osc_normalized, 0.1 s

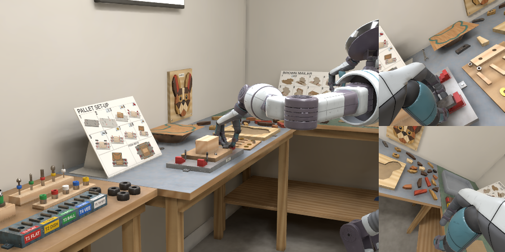R 569 -332 224, -1 0 -100, 100 -1 -1, 14, tips 22 34 153, 23 82 155, 8 55 93. L 546 521 57, 2 -8 -100, -92 -40 2, 19, tips 20 -39 152, 33 -78 154, 9 -78 154. Base. Camera -1091 2110 555, 76 -63 -18, -64 -77 -1

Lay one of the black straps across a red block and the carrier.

[0.000, 0.000, 0.000, 0.000, 0.000, 0.000, 0.76, 0.000, 0.000, 0.000, 0.000, 0.000, 0.000, 0.000, 0.000, 0.000, 0.002, 0.002, -0.003, 0.000, 0.000, 0.000, 0.85, -0.007, 0.062, 0.021, 0.007, -0.037, 0.014, 0.005, -0.027, 0.019, 0.000, 0.000, 0.000]
